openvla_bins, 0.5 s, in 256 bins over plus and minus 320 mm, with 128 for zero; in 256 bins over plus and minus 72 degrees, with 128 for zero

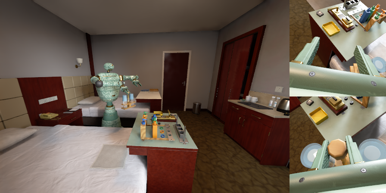R -228 -47 1364, 70 66 -28, -52 20 -83, 33. L -91 -171 1527, 58 63 -52, -75 16 -64, 71. Base. Camera 1342, -1 -97 -23

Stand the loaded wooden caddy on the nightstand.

128 128 128 128 128 128 48 128 128 128 128 128 128 165 121 126 118
